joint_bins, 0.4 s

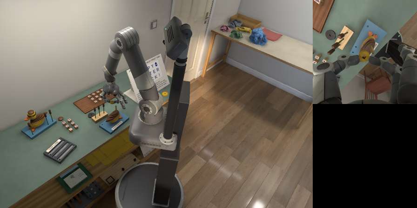R joints 16 20 -22 133 4 34 124, 362 -228 1020, -2 0 -100, -100 2 2, 21, tips 0 -25 159, 30 95 176, 0 19 160, -30 94 176. Torso joints 886. Base. Camera -22 1038 2202, 4 -74 -67, -99 -12 8

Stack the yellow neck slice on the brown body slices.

135 126 129 139 134 117 118 11 128 126 129 128 127 128 128 132 130 128 128 128 128 128 128 128
